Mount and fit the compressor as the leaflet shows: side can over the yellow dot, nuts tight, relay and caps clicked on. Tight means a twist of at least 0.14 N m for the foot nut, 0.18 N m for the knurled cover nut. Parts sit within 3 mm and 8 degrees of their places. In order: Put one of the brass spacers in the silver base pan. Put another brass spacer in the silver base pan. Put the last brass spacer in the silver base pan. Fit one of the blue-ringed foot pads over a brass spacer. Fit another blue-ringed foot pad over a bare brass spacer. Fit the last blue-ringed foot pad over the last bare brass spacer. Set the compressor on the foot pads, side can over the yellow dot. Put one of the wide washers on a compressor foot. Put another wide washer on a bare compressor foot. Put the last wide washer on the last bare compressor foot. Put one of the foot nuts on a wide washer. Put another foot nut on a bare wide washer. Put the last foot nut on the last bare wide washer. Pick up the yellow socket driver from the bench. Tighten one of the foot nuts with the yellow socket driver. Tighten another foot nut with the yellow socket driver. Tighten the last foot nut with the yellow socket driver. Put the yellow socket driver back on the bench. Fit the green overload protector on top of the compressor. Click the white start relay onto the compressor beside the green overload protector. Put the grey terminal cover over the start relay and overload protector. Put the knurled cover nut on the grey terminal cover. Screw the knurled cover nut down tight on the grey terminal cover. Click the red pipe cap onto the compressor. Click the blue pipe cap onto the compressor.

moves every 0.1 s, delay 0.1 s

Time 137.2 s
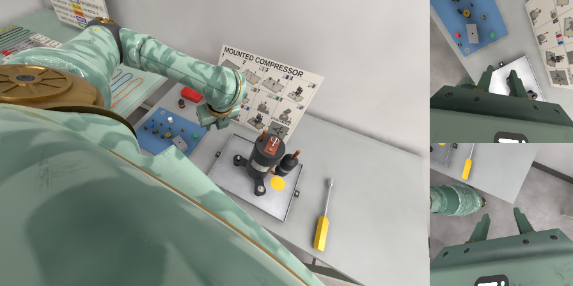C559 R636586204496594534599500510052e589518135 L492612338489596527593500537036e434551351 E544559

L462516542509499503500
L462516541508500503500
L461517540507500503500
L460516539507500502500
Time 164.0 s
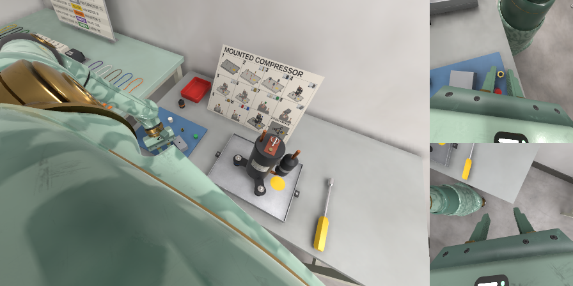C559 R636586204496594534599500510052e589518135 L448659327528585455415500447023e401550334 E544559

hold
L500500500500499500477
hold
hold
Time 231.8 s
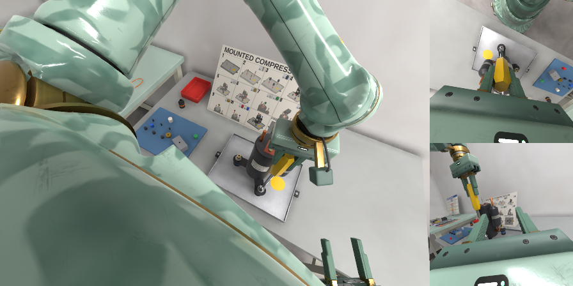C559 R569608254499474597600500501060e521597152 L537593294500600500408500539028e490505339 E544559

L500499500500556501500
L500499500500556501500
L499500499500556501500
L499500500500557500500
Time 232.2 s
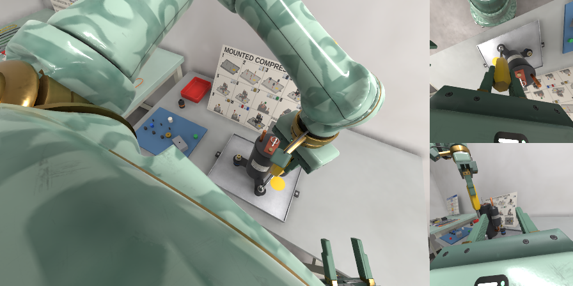C559 R569608254499474597600500501060e521597152 L537593294500600500464500593028e489513343 E544559

L499500500500557500500e496521507
L500500500500556501500
L500500500500556501500
L500500500500556500500
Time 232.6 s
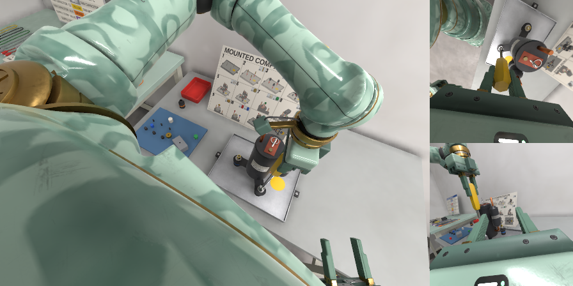C559 R569609254499474597600500501060e522597152 L537594294500600500544500590028e488522345 E544559

L500500500500556500500e499521503
L500499499500557500500
L500499499500557500500
L500499499500557500500
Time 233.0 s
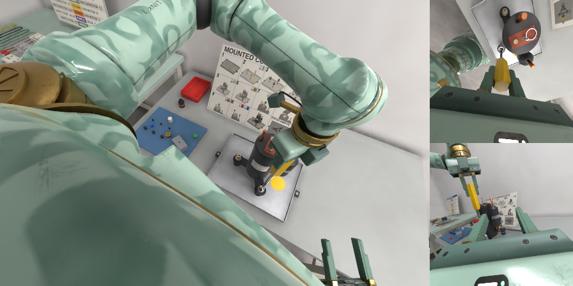C559 R569608254499474597600500501060e521597152 L537593294500600500592500539028e487529346 E544559

L500500499500556500500
L500500500500556500500e498522500
L500500500500556500500
L500499500499557500500
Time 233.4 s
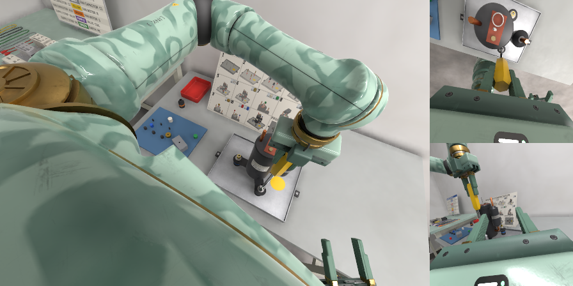C559 R569608254499474597600500501060e521597152 L537593294500600501591501459028e487536346 E544559

L500499499500557500500
L500499499500556500500e499521497
L500500499500556500500
L500500500500556500500
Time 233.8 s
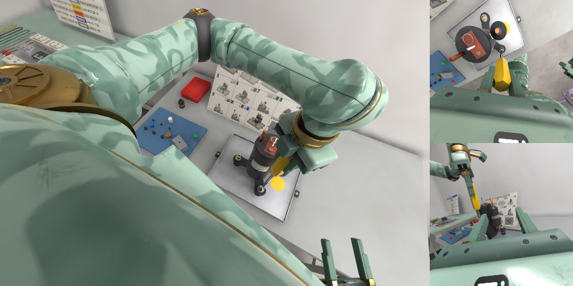C559 R569608254499474597600500501060e521597152 L537593294500600500523500403028e487545346 E544559

L499500500500557500500
L500500500500557500500e499521495
L500500500500556500500
L500499500500556500500
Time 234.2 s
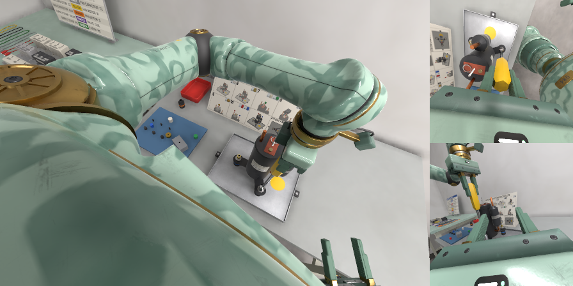C559 R569608254499474597600500501060e521597152 L537593294500600500444500417028e486553344 E544559

L500499500501556500500e501520492
L500499500501556500500
L501500500500557500500
L501500500500544499500
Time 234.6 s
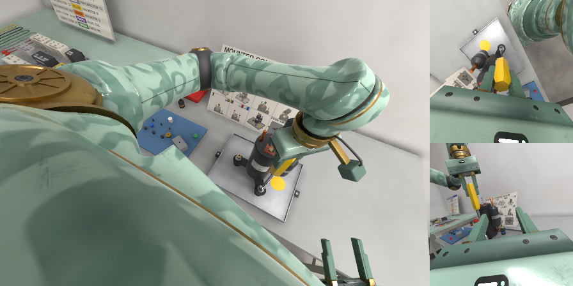C559 R569608254499474597600500501060e521597152 L536593294499600500401499485028e487561341 E544559

L500500499500522499500
L500500499500506499500
hold
hold
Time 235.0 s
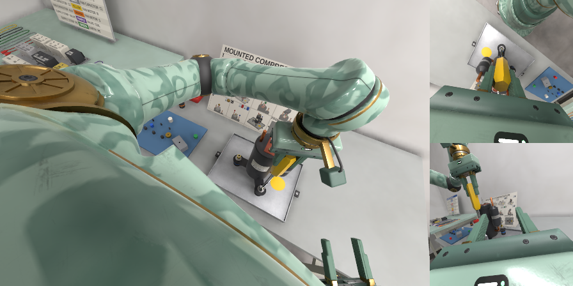C559 R569608254499474597600500501060e521597152 L537593294499600500401499515028e487564339 E544559

L500499500500500499517
hold
L500500500
hold
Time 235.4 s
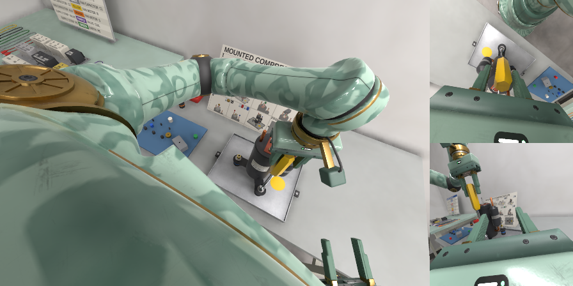C559 R569608254499474597600500501060e521597152 L537593294500600501401500515045e487564339 E544559

L500500499500488500500
L500499499499467500500e500492504
L500499500499452500500
L499500500500446500500
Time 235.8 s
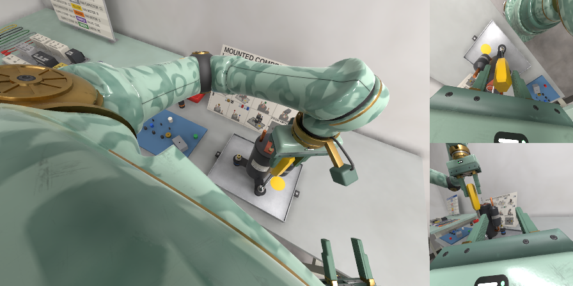C559 R569608254499474597600500501060e521597152 L537593294500600500401500485045e487563340 E544559

L499500501500446500500e499482507
L500499500500446499500
L500499500500446499500
L499500500500446499500e499483506
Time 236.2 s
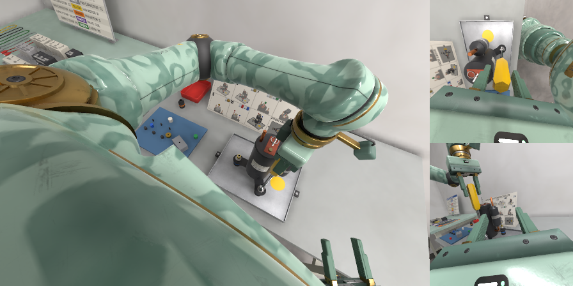C559 R569608254499474597600500501060e521597152 L537593294500600500441500419045e487555343 E544559

L499500500499446500500
L500499500499446500500
L500499500500446500500
L500500499500447500500e501483503
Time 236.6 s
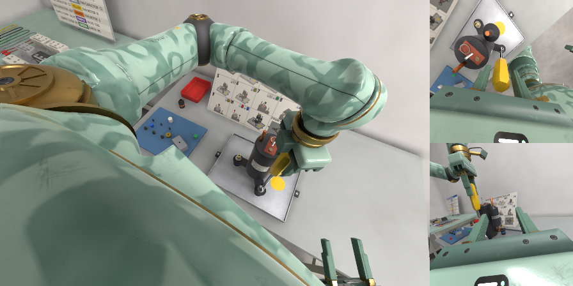C559 R569608254499474597600500501060e521597152 L537593294500600500516500401045e487547345 E544559

L500500500500447499500
L499499500500446500500
L499499500500446500500e501482501
L500499500500446500500
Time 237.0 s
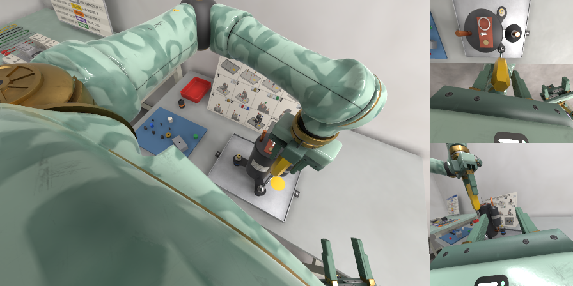C559 R569608254499474597600500501060e521597152 L537593294500600500581500441045e487539346 E544559

L500500500500447500500
L500500500500446500500
L499499499500446499500e501484499
L499499500500446499500
